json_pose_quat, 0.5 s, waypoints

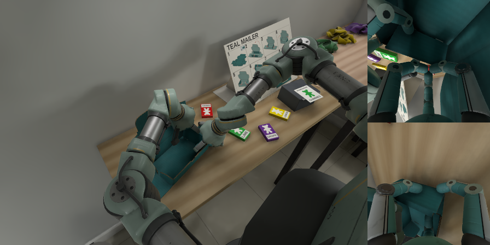R 516 -132 15, 44 4 -90, -82 43 -38, 33, tips 0 -23 133, 21 13 133, -22 13 133. L 574 -136 67, 4 -50 -86, 55 73 -40, 4, tips 0 10 132, 9 -5 133, -8 -6 132. Base. Camera 200 252 675, 49 -46 -74, -71 -70 -4
{"right": {"position": [0.516, -0.132, 0.015], "rotation": [0.200, -0.523, 0.822, -0.104], "gripper": 0.033, "thumb": [0.000, -0.023, 0.133], "index": [0.021, 0.013, 0.133], "middle": [-0.022, 0.013, 0.133]}, "left": {"position": [0.574, -0.136, 0.067], "rotation": [0.095, 0.274, 0.926, -0.244], "gripper": 0.004, "thumb": [0.000, 0.010, 0.132], "index": [0.009, -0.005, 0.133], "middle": [-0.008, -0.006, 0.132]}, "base": [0.000, 0.000, 0.000]}

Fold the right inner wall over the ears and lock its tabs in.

{"right": {"position": [0.515, -0.130, 0.015], "gripper": 0.032, "index": [0.020, 0.012, 0.133], "middle": [-0.021, 0.012, 0.133]}, "left": {"thumb": [0.000, 0.010, 0.133], "middle": [-0.008, -0.006, 0.133]}}
